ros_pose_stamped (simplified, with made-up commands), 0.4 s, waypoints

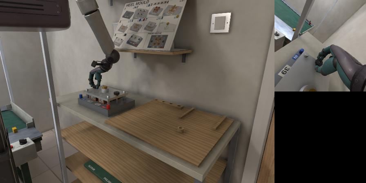R 406 422 105, -5 17 -98, -25 95 18, 27, tips 15 25 124, 24 66 126, 6 68 126, -10 41 66, -21 39 60. Base. Camera -9 -557 380, 58 76 -29, 80 -60 -1
pose: {position: {x: 0.4064, y: 0.4224, z: 0.1050}, orientation: {x: 0.130, y: -0.987, z: -0.090, w: 0.015}}
gripper: {position: 0.0271}
thumb: {thumb_x: 0.0155, thumb_y: 0.0249, thumb_z: 0.1242}
index: {index_x: 0.0235, index_y: 0.0661, index_z: 0.1259}
middle: {middle_x: 0.0059, middle_y: 0.0678, middle_z: 0.1258}
ring: {ring_x: -0.0099, ring_y: 0.0406, ring_z: 0.0659}
little: {little_x: -0.0210, little_y: 0.0388, little_z: 0.0597}
base: {forward: 0.0000, left: 0.0000, turn_left: 0.000}

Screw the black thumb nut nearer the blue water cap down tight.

pose: {position: {x: 0.4067, y: 0.4233, z: 0.1052}, orientation: {x: -0.051, y: -0.994, z: -0.093, w: -0.005}}
gripper: {position: 0.0093}
thumb: {thumb_x: 0.0163, thumb_y: 0.0381, thumb_z: 0.1210}
index: {index_x: 0.0229, index_y: 0.0573, index_z: 0.1234}
middle: {middle_x: 0.0059, middle_y: 0.0599, middle_z: 0.1232}
ring: {ring_x: -0.0099, ring_y: 0.0406, ring_z: 0.0639}
little: {little_x: -0.0210, little_y: 0.0388, little_z: 0.0577}
